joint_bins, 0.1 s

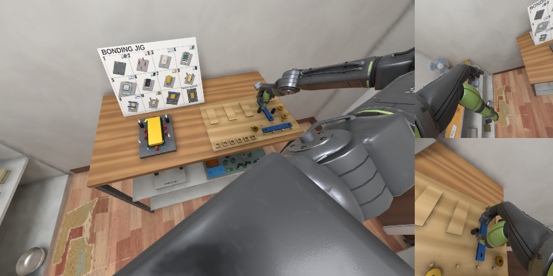R joints 30 103 -65 106 47 -33 75, 357 -577 67, 1 0 -100, 82 -57 0, 27, tips 15 26 124, 24 68 125, 7 68 125, -10 40 66, -21 39 59. L joints 126 70 -73 100 92 -105 30, 401 368 479, 0 0 -100, -100 0 0, 96, tips 15 12 123, 21 -106 124, 4 -106 125, -13 -107 122, -28 -104 102. Torso joints 422. Base. Head -37 56. Camera 77 -43 579, 45 -33 -83, -60 -80 0

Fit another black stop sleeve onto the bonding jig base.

128 127 127 127 126 130 130 72 128 128 128 128 128 128 128 128 128 128 128 128 128 128 128 128 128 128 128 128 128 128 255 128 128 128 128 128 128 128 128 128 128 128 128 128 128 128 128 128 128 128 128 128
